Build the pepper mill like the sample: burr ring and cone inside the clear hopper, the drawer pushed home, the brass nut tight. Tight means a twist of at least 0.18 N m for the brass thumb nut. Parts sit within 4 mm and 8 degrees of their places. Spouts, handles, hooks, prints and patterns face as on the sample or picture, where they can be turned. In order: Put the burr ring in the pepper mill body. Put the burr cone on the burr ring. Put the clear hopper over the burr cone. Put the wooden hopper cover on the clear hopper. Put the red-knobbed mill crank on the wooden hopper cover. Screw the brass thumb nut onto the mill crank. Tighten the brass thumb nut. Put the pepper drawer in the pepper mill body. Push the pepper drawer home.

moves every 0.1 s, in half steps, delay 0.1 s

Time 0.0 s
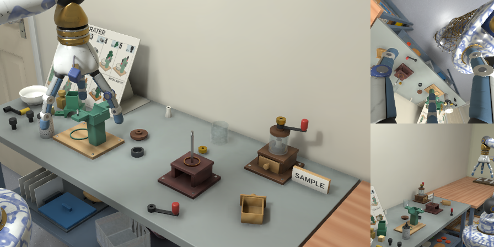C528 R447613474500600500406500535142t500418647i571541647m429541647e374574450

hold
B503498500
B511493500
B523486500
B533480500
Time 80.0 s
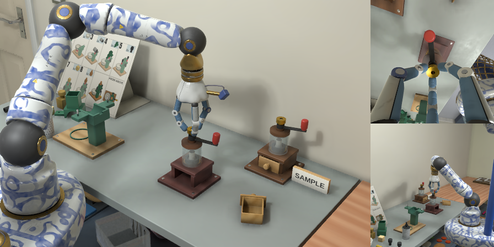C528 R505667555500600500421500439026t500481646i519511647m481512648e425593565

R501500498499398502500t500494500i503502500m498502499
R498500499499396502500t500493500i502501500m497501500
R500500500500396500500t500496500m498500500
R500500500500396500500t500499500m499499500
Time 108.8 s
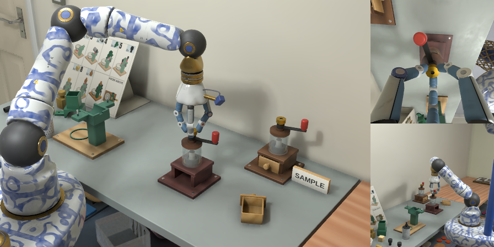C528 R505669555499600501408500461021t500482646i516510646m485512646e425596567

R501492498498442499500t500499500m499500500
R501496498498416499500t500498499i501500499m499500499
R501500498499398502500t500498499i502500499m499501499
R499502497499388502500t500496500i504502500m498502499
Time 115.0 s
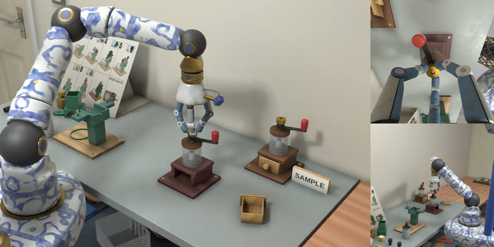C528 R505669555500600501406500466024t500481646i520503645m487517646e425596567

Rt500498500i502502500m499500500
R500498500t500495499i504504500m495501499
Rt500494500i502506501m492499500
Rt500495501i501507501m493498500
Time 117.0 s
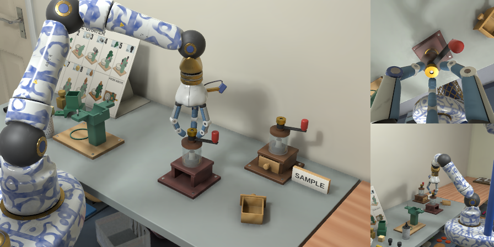C528 R505669555500600501480501402035t500475646i522513647m478513647e425588558

R500500500500524500500t500505500i496498500m505497500
R500500500500538500500t500505500i496498500m505497500
R500498500500548500500t500499500i496498500m505497500
R500498500500552500500i496497500m501500500
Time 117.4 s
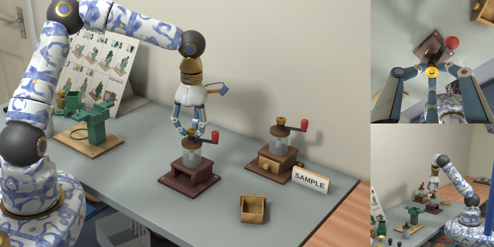C528 R504669555500600500459500409025t500479647i518510647m483510647e425589559

R500500500500554500500t500506498i495497498m505496497
R500500500501554498500t500515494i488493493m514490492
R500500500501552498500t500521490i479490487m522483485
R500498500500554500500t500522489i477489485m522481484
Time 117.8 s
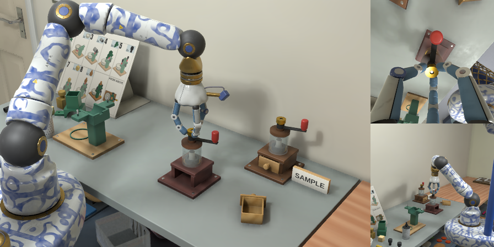C528 R504669555500600500427500432023t500480647i517507646m486513647e425592563

R501498498500554500500i476491486m520480485
R500498500500554500500t500518491i477495488m517479486e499520520
R500496500501554498500t500519491i475496487m518476485
R500496500501552498500i474498487m516474485
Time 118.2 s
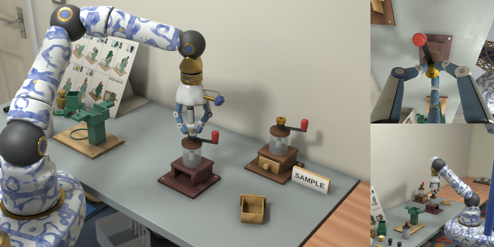C528 R505669555500600500406500465021t500481646i518503645m489515646e425596567

R498496499502550501500i473500487m514472485
R500500500500500500500i472502487m512470485
Ri472505487m511468484
Rt501519490i472506487m511467484
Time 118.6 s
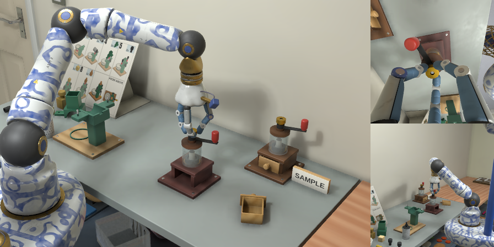C528 R505669555500600501402500480021t500482646i518501645m491516646e424598569

hold
Rt501519490i472507488m512468484
Rt501518491i473506488m513470484
Rt500509496i486503495m509487493
R499498502500500500500t500499500i500499500m500499500
Ri501500500m499500500
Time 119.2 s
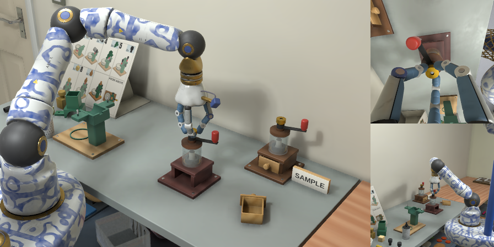C528 R505669555500600501402501478022t500481646i518502645m490517646e424597568

R498498499t500498500i501501500m498499500
Rt500498500m497500500
Rt500497500i501503500m497501500
Rt500494500i505507500m491500500
Rt500496500i505509501m491498501
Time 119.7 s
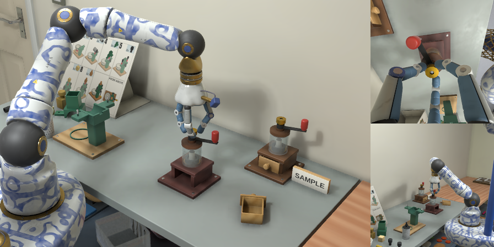C528 R505669555500600501402500478029t500477647i521503646m487518646e424597568

Ri502508501m493497501
Rt500501500i498505501m497497501
R500488500t500501500m499497500
R500472500
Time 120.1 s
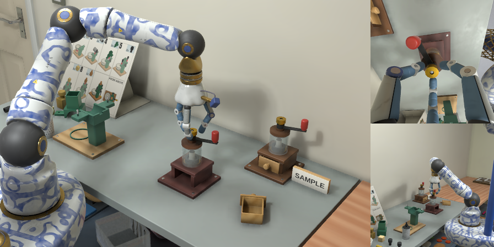C528 R504669555500600501402500478036t500474647i523512647m478514647e424597568

R500468491500492500500
R501472476500482500500
R508482453499466502500
R516494437499450502500
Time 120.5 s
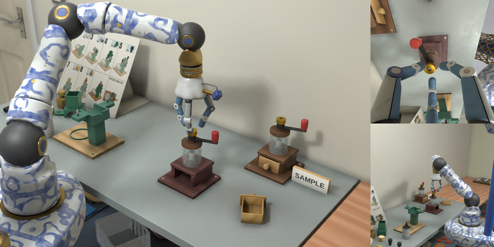C528 R505663551501600501405501469035t500475647i522513647m478513647e424594565

R527506428499438502500
R535512430499430502500
R540516437497428501500e550494462
R546520445498426499500e552502468
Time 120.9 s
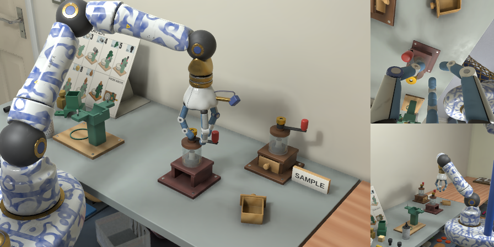C528 R511664537499600501429500429035t500475647i522513647m478513647e432589556

R548524453500426500500
R551526461500426500500
R553528466500426500500
R553532471500426500500
